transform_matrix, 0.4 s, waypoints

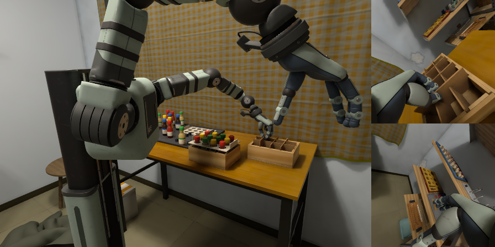R 470 -306 379, 0 0 -100, 100 0 0, 81, tips 13 -10 103, 18 89 104, 3 90 105, -11 90 102. L 592 414 98, -1 -11 -99, -89 46 -4, 0, tips 13 -34 104, 20 -45 106, 6 -46 105, -8 -36 47. Base. Camera 310 -656 472, -11 96 -27, 99 10 -4
right matrix: 0.001 1.000 -0.002 0.470 1.000 -0.001 -0.001 -0.306 -0.001 -0.002 -1.000 0.379; gripper: 0.081; thumb: 0.013 -0.010 0.103; index: 0.018 0.089 0.104; middle: 0.003 0.090 0.105; ring: -0.011 0.090 0.102
left matrix: -0.456 -0.890 -0.014 0.592 -0.884 0.455 -0.110 0.414 0.104 -0.037 -0.994 0.098; gripper: 0.000; thumb: 0.013 -0.034 0.104; index: 0.020 -0.045 0.106; middle: 0.006 -0.046 0.105; ring: -0.008 -0.036 0.047
base: 0.000 0.000 0.000

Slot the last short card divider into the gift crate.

right matrix: 0.001 1.000 -0.001 0.470 1.000 -0.001 0.000 -0.306 0.000 -0.001 -1.000 0.379
left matrix: -0.456 -0.890 -0.013 0.590 -0.884 0.454 -0.110 0.415 0.104 -0.038 -0.994 0.083; thumb: 0.013 -0.036 0.104; index: 0.020 -0.044 0.106; middle: 0.006 -0.045 0.105; ring: -0.008 -0.035 0.048
base: 0.000 -0.001 -0.001
